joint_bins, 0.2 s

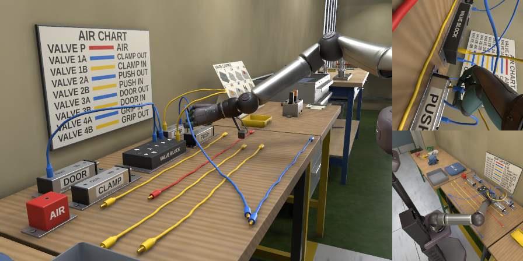R joints 41 79 56 85 -19 -23 -115, 776 -16 71, 83 -34 -45, 42 90 10, 2, tips 15 34 106, 19 58 109, 6 45 62, -10 43 56, -22 42 51. Torso joints 719. Base. Camera 167 1091 366, 45 -86 -24, -89 -46 -2

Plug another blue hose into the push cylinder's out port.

128 126 128 129 129 128 128 0 128 128 128 128 128 128 128 128 128 128 128 128 128 128 128 128 128 128 128
